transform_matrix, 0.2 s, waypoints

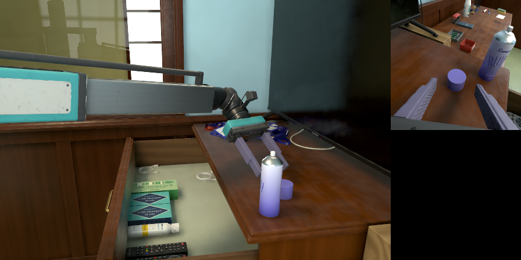R 814 -350 879, -34 -74 -58, -91 42 0, 78. Camera 90 -639 1205, 77 58 -28, 60 -80 -1
matrix: -0.242 -0.908 -0.343 0.814 -0.524 0.420 -0.741 -0.350 0.817 0.001 -0.577 0.879; gripper: 0.078

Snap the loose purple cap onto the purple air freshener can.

matrix: -0.242 -0.908 -0.343 0.808 -0.524 0.419 -0.741 -0.361 0.817 0.000 -0.577 0.870; gripper: 0.062
